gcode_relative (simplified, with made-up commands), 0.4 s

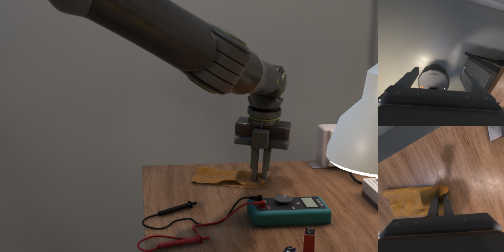R 385 -694 764, 9 2 -100, -44 -90 -6, 11. L 593 -68 961, 0 0 -100, 0 -100 0, 110. Camera -834 -279 1190, 95 -20 -24, -21 -98 0

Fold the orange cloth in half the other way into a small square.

T1 G91 G1 X2.2 Y5.7 Z0.0 A0.0 B-0.3 C0.0 S5.6
T2 G91 G1 X-0.2 Y-1.1 Z0.0
